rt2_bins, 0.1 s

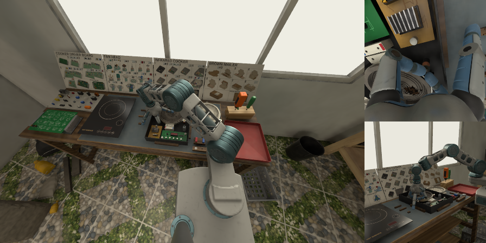R 532 373 45, 6 -11 -99, 90 44 0, 4, tips 0 -11 128, 113 0 147, 0 11 128, -114 0 147. Base. Head 3 55. Camera 12 167 761, 57 3 -82, 5 -100 0

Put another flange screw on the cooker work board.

0 128 128 129 128 128 128 253 128 128 128 129 128 127 128 128 128 128 128 128 128 128 128 128 128
